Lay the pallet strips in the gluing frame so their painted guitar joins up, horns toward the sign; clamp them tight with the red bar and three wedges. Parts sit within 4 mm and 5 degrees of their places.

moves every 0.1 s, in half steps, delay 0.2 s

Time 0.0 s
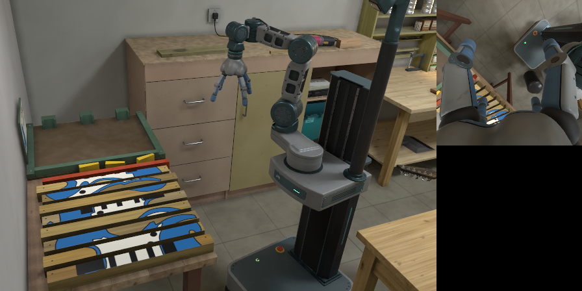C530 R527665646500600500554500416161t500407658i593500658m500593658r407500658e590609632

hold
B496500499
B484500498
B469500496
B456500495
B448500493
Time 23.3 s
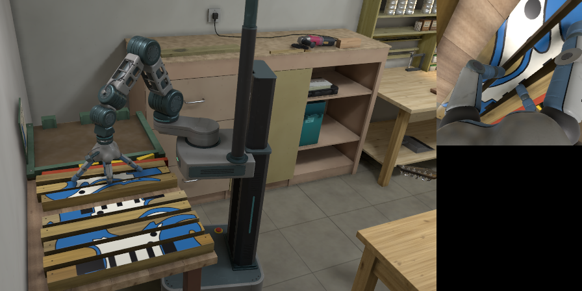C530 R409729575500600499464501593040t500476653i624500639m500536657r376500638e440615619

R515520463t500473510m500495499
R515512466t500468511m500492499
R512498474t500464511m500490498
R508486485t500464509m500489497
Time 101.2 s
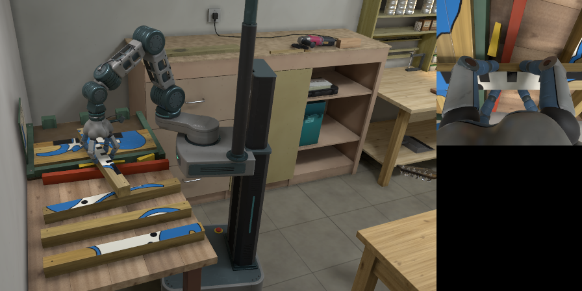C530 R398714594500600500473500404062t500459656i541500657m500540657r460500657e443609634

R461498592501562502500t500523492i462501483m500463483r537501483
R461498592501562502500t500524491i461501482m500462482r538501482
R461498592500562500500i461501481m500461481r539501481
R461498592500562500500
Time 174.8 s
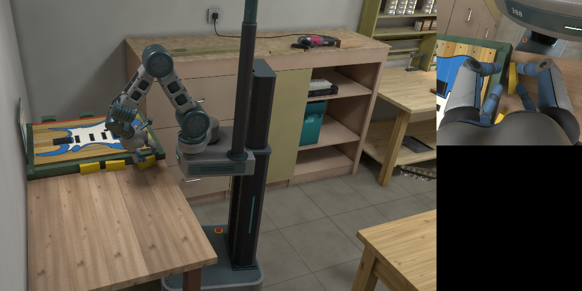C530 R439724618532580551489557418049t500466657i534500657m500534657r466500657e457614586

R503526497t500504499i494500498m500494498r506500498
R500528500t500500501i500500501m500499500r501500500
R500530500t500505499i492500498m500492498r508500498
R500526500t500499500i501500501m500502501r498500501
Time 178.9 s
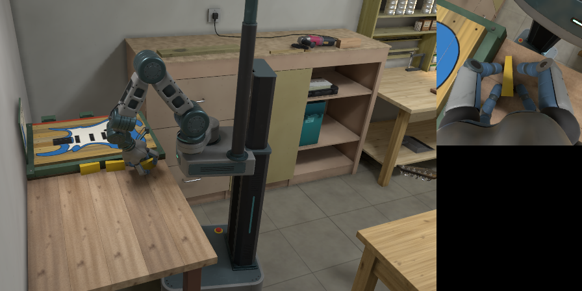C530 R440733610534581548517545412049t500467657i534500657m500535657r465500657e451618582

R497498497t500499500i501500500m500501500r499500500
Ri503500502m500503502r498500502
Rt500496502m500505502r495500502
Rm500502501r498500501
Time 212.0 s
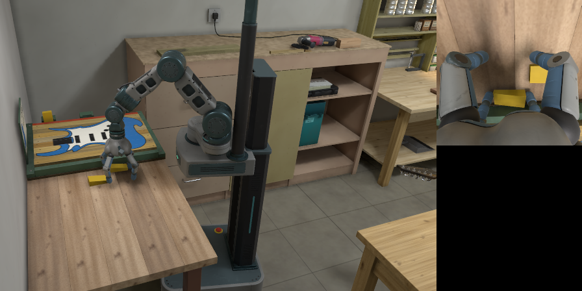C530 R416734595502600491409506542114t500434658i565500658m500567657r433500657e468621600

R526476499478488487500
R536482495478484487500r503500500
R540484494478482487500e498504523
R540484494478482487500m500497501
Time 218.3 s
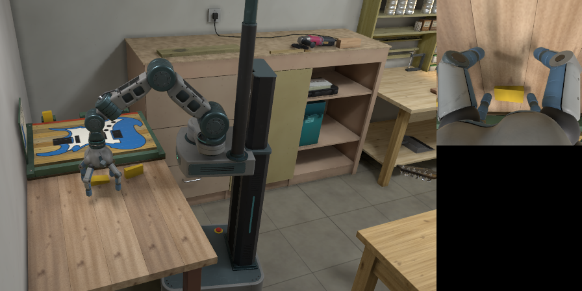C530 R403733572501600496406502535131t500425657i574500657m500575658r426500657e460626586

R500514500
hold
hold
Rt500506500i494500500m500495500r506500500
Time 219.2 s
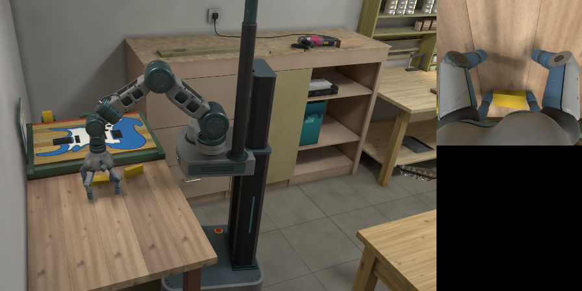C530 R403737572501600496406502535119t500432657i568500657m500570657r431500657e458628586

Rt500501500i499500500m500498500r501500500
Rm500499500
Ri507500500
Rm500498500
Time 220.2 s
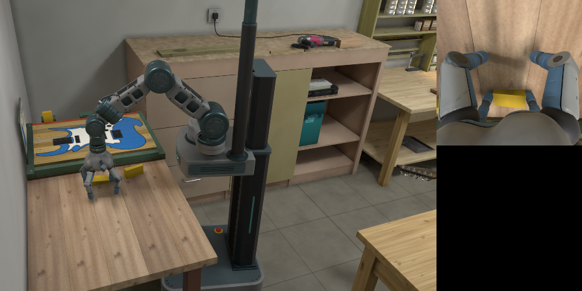C530 R403737572501600496406502535114t500434657i566500657m500567657r433500658e458628586

R498468504480498489500
R498470507478496487500
R501474510477492486500r503500500
R499476511475488487500
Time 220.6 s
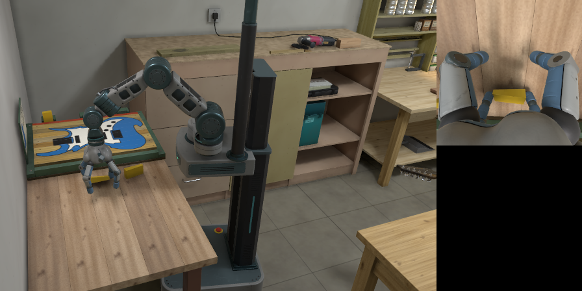C530 R403731572507599485406511534113t500434657i566500657m500566657r433500658e456625591

R499480511475486487500
R501482510476486484500m500497500
R501482510477486486500r504500499e452518536
R499482511478488487500e458520537
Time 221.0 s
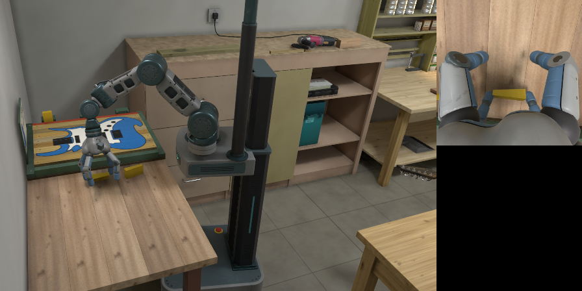C530 R403726573517594470406525524113t500434657i566500657m500566657r433500658e450625598

R502484509481490490500
R501492504489494494500
hold
R500500500r503500501
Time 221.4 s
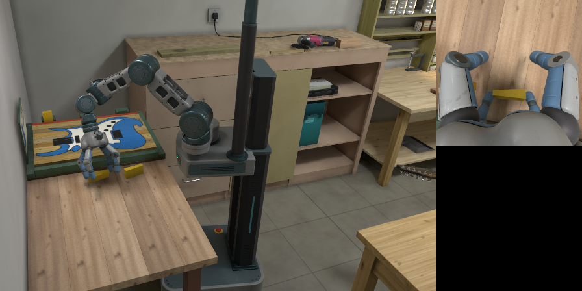C530 R404722575528587459407536511113t500434657i566500657m500566657r434500657e442629605

hold
Rm500496501
hold
Rr504500500
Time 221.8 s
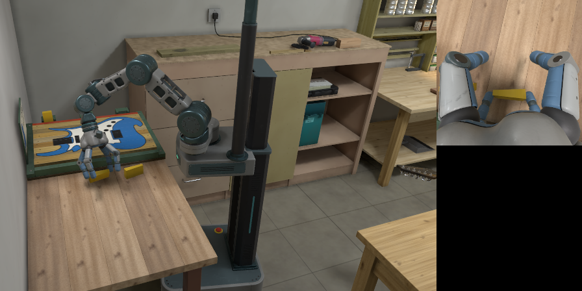C530 R404722575530585457407537509113t500434657i566500657m500566657r433500657e440629606

hold
hold
R500500503492500494500
R497502505482500489500
R492502509477500486500
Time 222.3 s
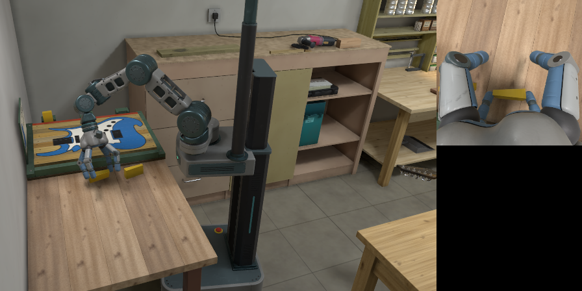C530 R404722575530585457408537509113t500434657i566500657m500566658r434500657e440629606

R494502511476500484500m500496499
R497502508480500486500
R495504507485502489500
R498508504492500494500
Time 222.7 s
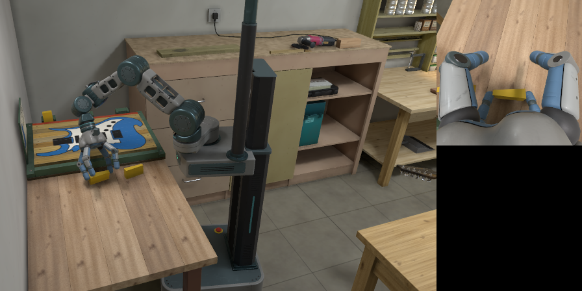C530 R403722576537576446411546503113t500434657i566500657m500566658r434500657e430633614

R500510503r504500500
R498508504
R495506507
R494504508
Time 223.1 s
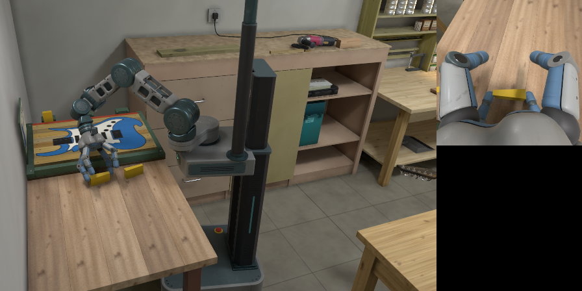C530 R403723577541570441414551500113t500434657i566500657m500566657r434500657e424637618

R494502508t500494500i505500500m500502501r499500501
Rt500489500i510500500m500509501r492500501
R500498500t500491500m500510501r491500501
R503496497i506500500m500508500r492500500
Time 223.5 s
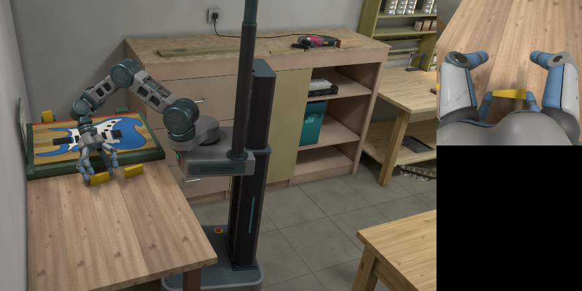C530 R401724578541570441414551500115t500433657i567500657m500567657r433500658e423638619

R503496497r496500499
R503496497m500501499
hold
R500498497
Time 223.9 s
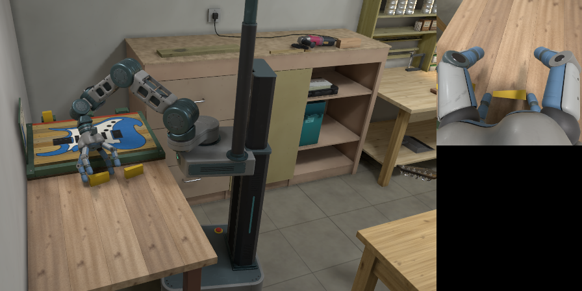C530 R402723578541570441414551500133t500424657i575500658m500576658r424500658e423637619

R500496500
R502484499503500503500
R503470497508500506500
R503466495509500508500
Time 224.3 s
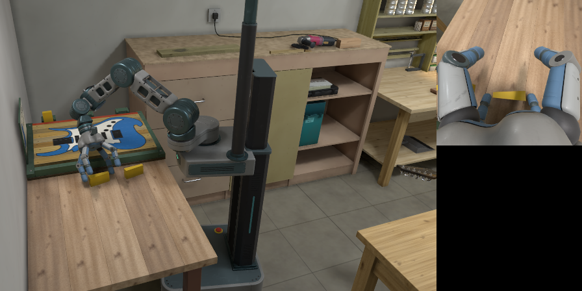C530 R402723578541570441414551500133t500424657i576500658m500576657r424500658e423637618

R503470495509496508500t500506500i494500500m500493500r506500500
R499478498512488514500t500512500i488500500m500487500r512500500
R497484500513480518500t500512500m500487500r512500500
R497490500513474521500t500512500i489500500m500487500r512500500
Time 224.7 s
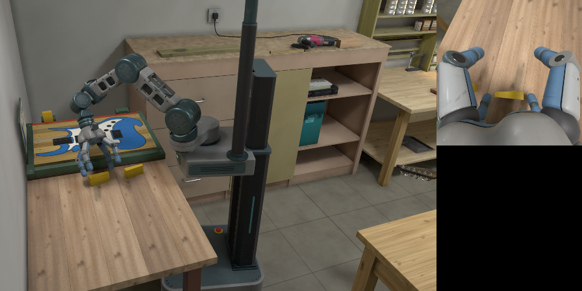C530 R402717577538575446411546502130t500425657i575500658m500575657r425500657e429631615

R494496500513472521500t500512500i488500500m500487500r512500500
R494498500513470521500t500512500i488500500m500488500r512500500e534506466
R496498498513470521500t500512500i488500500m500488500r512500500
R497500500513470521500t500512500i488500500m500488500r512500500
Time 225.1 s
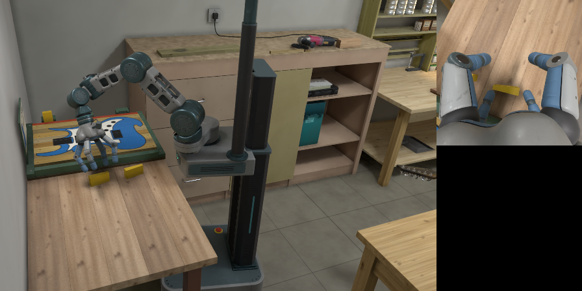C530 R401715578535584459406534490098t500442657i560500658m500558657r440500658e436628608

R496500501511470519500t500512500i488500500m500488500r512500500
R494500500510468518500t500512500i487500500m500488500r512500500
R493500501512466516500t500510500i487500500m500488500r513500500
R493500501510466515500t500505500i494500500m500495500r507500500
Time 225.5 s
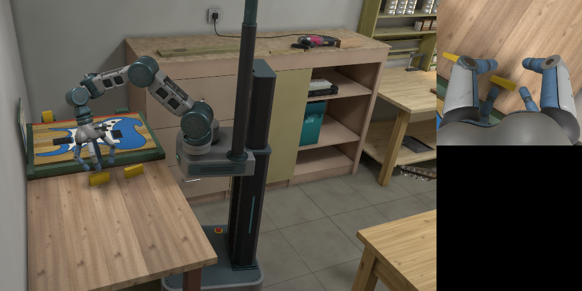C530 R401715578529592473407522472068t500457657i546500658m500544657r454500658e443630602

R493500501510466512500t500503500i494500500m500495500r506500500
R493502501511464509500t500503499i495500499m500496499r504500499
R493502501511464506500t500509497i486500495m500487496r513500495
R493502501510464502500t500503499i495500498m500495498r505500498
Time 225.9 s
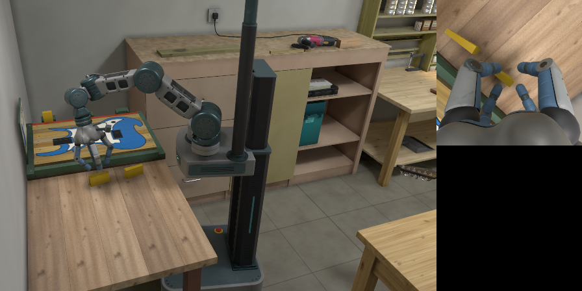C530 R399715579525596486414515451049t500467657i535500658m500534657r465500658e448633597

R491504502509464498500t500498501i502500501m500502501r498500501
R490504501508464493500
R490504501508464491500t500497501
R490504504508466488500m500502501
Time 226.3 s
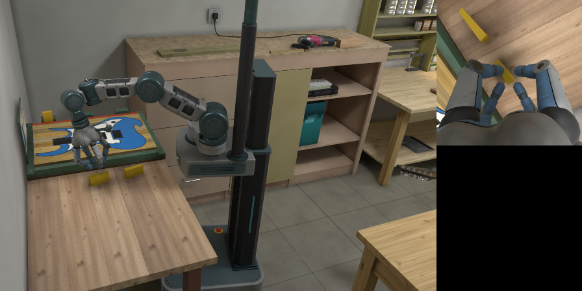C530 R397716580525597499430517431038t500471656i528500656m500527655r472500656e449642593

R491506502508468482500
R490506501509470479500i501500500
R490508501506470476500
R491506502507472475500
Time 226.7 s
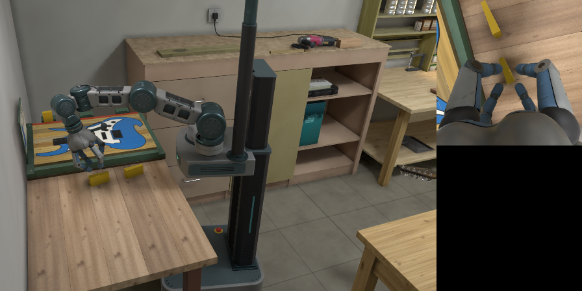C530 R396716580533594511451527417044t500468657i531500657m500531657r468500657e442649590

R491506502506474474500
R491510502506476474500e444510487
R493514504506480476500e448508492
R494522502504488486500e468512496
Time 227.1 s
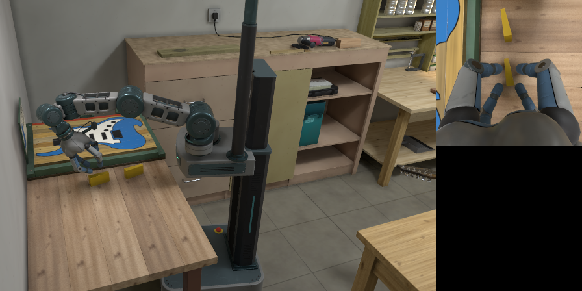C530 R394717581545586524475538411045t500468657i532500657m500532657r468500657e431653586

R500528500e482518500
R502522499
R500514500500500500500
hold
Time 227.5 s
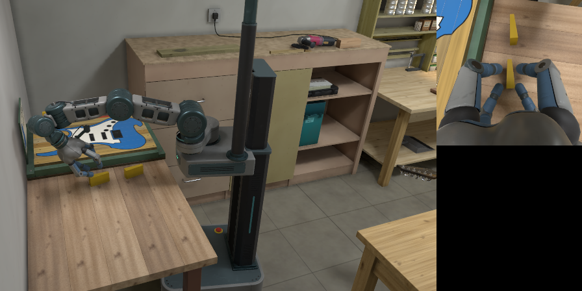C530 R393722581552580531488543410045t500468657i532500657m500532657r468500657e423656585

R500502500
hold
hold
hold
hold
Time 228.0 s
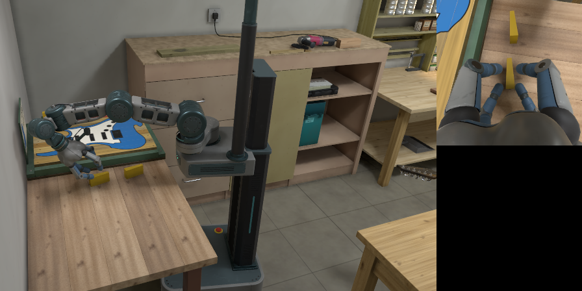C530 R393723581552580531488543410045t500468657i532500657m500532657r468500657e423657585

hold
R500512497500496500500
R502526496500492500500
R502538496
R500542500
R498538501
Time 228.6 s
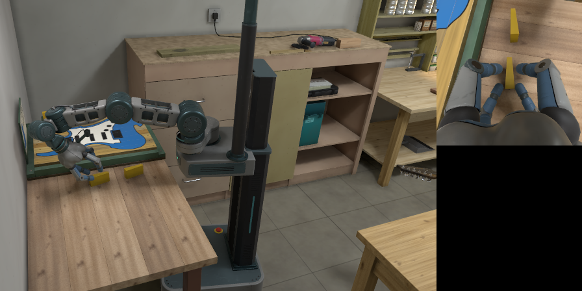C530 R393726581551580532491543410045t500468657i532500657m500532657r468500657e422659584

R500530500t500504500i495500500m500495500r504500500
R502516499
R500506500t500504500i495500500m500495500r504500500
Rt500504500i495500500m500495500r504500500
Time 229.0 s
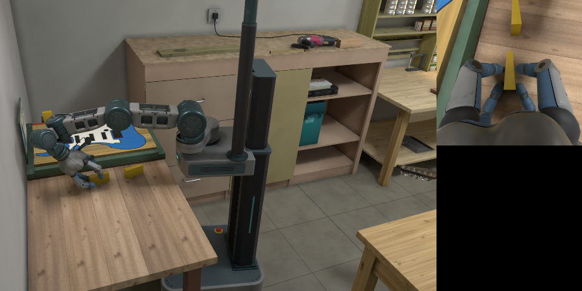C530 R393734581551579533492543410043t500469657i531500657m500531657r469500657e421666584

Rt500504500i495500500m500500499r499500500
Rt500504500i495500500m500501500r499500500
Rt500501500i499500500m500498500r502500500
Rt500506497i491500495m500487495r513500495
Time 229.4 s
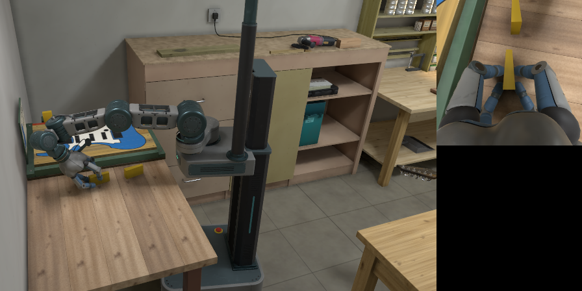C530 R393734581551580533491543410034t500475657i525500658m500527658r471500658e421666584

Rt500512494i481500490m500477490r522500490
Rt500516492i475500487m500473486r526500487
R500496500i477500488m500475487
R500476500498500501500t500514493
R501452502497500505500
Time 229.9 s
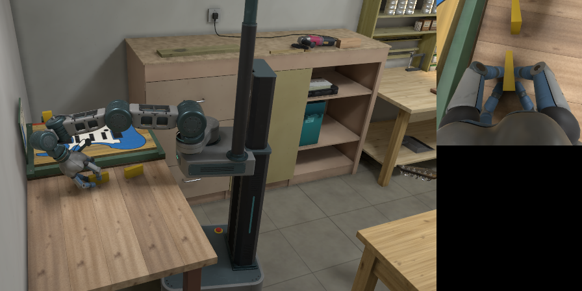C530 R393734581551580533491543410028t500477656i522500656m500524657r474500657e421666584

R501418502492500512500
R503398503489500518500
R499410511489500518500
R494438524490500516500
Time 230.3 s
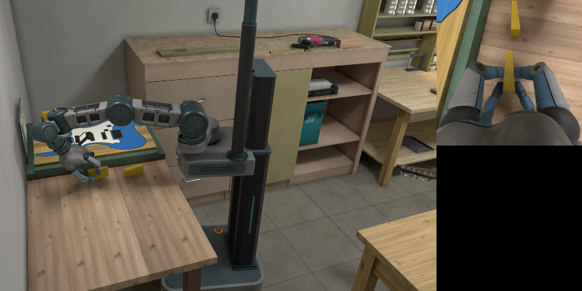C530 R393725581547583530490540409028t500477656i522500656m500524657r475500657e425658585

R482468555489502518500e528488539
R472484590487504525500
R465490618484506530500
R461492629483508533500
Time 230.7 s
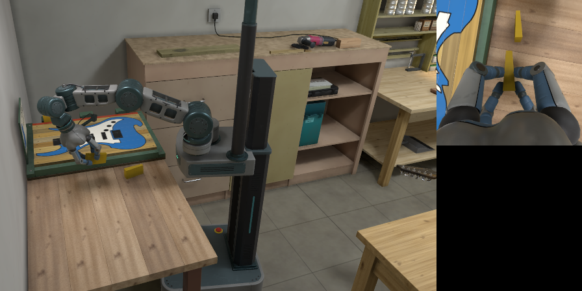C530 R391711586536591523485530406028t500477656i522500656m500524657r475500657e433647590

R461492632482508534500
R461492632482506534500
R461492632482506534500
R461494632482508534500e524524585
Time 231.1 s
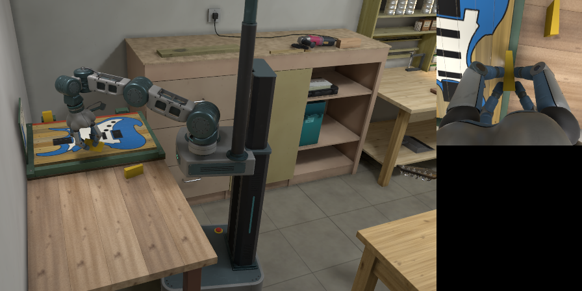C530 R383710611514598510475514404028t500477656i522500656m500524657r475500657e437651608

R461494632482508534500
R461492632480506535500
R459492633479506534500e508500586
R459494633479506534500
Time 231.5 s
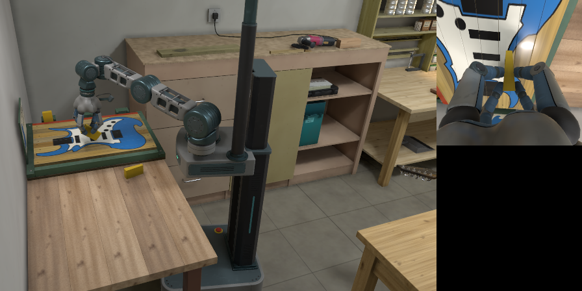C530 R375709638490599497469494405028t500477656i522500656m500524657r475500657e441655626

R459494633479506534500e495488583
R458498632478508535500e489484589
R458494632478508535500e482474598
R458494632479506534500e474472607
